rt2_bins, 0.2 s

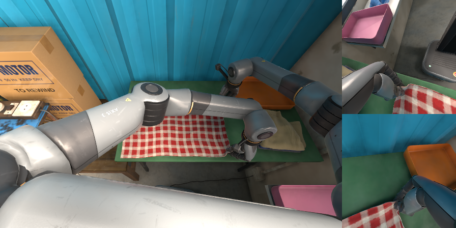R 621 -182 19, -34 36 -87, 59 -64 -50, 0, tips 16 40 123, 24 50 125, 6 47 124, -13 49 121. L 349 -218 24, 26 42 -87, 45 74 50, 0, tips 16 -40 124, 24 -51 125, 6 -52 126, -13 -49 121. Base. Head 8 58. Camera 118 9 639, 52 7 -85, 14 -99 0

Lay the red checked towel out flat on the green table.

0 128 128 128 128 128 128 212 126 99 135 130 151 132 128 145 131 126 142 128 128 128 128 128 128 128 216 126 158 136 130 107 133 128 112 131 126 118 127 128 128 128 128 128
